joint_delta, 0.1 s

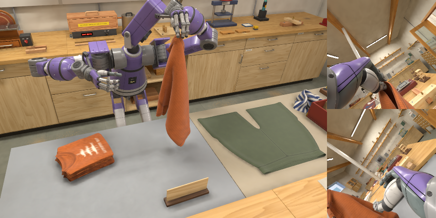R joints 115 93 -68 144 -142 21 -26, 452 -151 1201, 34 94 0, 94 -34 0, 50, tips 15 14 124, 21 79 125, 4 79 125, -12 80 122. L joints 153 41 -63 107 55 -79 55, 533 96 1399, 75 -14 -65, -64 12 -76, 0, tips 16 -38 125, 22 -52 126, 3 -49 126, -13 -47 122. Torso joints 365. Base. Camera 1404 -284 1721, -76 28 -58, 33 94 2

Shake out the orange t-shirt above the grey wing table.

R500500500500502500498500t500500500i500500500m500500500r500500500 L507476478489458469523501t505455473i495529484m503513492r500500500 B500500500
